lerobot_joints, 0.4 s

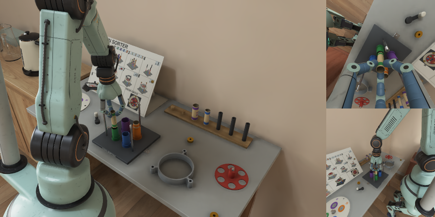R joints -27 6 132 -9 34 32, 295 150 151, 3 -2 -100, 100 5 3, 15, tips 0 -15 146, 13 7 146, -14 8 146. Torso joints 280. Base. Camera -310 -558 847, 64 48 -59, 61 -79 1
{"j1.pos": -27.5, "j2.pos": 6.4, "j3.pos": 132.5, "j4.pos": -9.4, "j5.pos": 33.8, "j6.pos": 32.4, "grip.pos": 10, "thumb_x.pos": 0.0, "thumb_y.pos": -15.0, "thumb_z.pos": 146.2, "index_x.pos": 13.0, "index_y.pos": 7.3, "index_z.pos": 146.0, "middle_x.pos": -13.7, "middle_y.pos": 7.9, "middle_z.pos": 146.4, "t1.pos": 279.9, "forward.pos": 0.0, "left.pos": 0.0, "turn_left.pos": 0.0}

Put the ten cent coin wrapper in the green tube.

{"j1.pos": -27.1, "j2.pos": 11.0, "j3.pos": 133.8, "j4.pos": -11.1, "j5.pos": 28.0, "j6.pos": 34.0, "grip.pos": 0, "thumb_x.pos": 0.0, "thumb_y.pos": -4.9, "thumb_z.pos": 141.6, "index_x.pos": -0.7, "index_y.pos": 0.0, "index_z.pos": 138.8, "middle_x.pos": -0.5, "middle_y.pos": -0.4, "middle_z.pos": 139.1, "t1.pos": 279.9, "forward.pos": 0.0, "left.pos": 0.0, "turn_left.pos": 0.0}
